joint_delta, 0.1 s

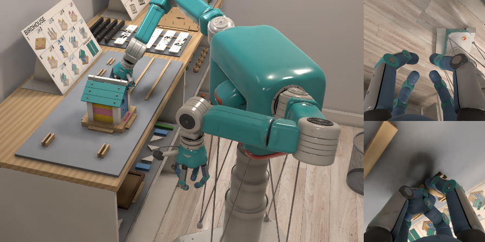R joints 80 95 -106 122 51 -54 97, 422 -487 30, 39 -27 -88, 73 -50 47, 0, tips 0 11 106, 11 0 124, 0 -15 80, -12 0 124. L joints 105 91 -91 118 -70 86 0, 387 359 216, 0 0 -100, 70 -72 0, 26, tips 0 19 123, 20 0 123, 0 -20 123, -20 0 124. Torso joints 391. Base. Camera 743 1270 1083, -28 -78 -57, -95 31 4

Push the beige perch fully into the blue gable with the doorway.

R508509504506511494490500t500502497i496500498m500498500r504500498 L500500500500500500500501i500500500m500499501r500500500 B500500500
